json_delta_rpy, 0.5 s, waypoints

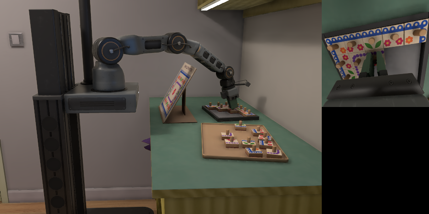R 686 240 48, 31 4 -95, 12 -99 0, 11. Base. Camera 238 -1207 406, 4 97 -24, 100 -4 0

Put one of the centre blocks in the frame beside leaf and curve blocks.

{"arm": {"position": {"x": 0.1, "y": 0.1, "z": -1.1}, "rotation": {"roll": 0.0, "pitch": 0.2, "yaw": -0.5}, "grip": 0.30}}
